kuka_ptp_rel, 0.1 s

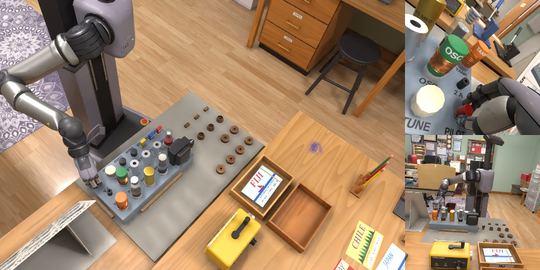R joints 117 137 62 128 -133 -61 42, 294 -471 86, 9 1 -100, 76 -64 6, 12, tips 12 26 104, 20 51 105, 5 49 105, -8 35 48. Torso joints 684. Base. Camera 723 -790 1089, -17 54 -82, 89 44 11

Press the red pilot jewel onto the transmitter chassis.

PTP_REL {A1 0.02, A2 0.08, A3 -0.53, A4 -0.08, A5 -0.44, A6 0.37, A7 0.18}
GRIP(0.0)
SET_thumb({thumb_x 0.9, thumb_y 2.6, thumb_z -0.8})
SET_index({index_x -0.3, index_y -1.1, index_z 0.5})
SET_ring({ring_x 0.0, ring_y -0.4, ring_z 1.0})
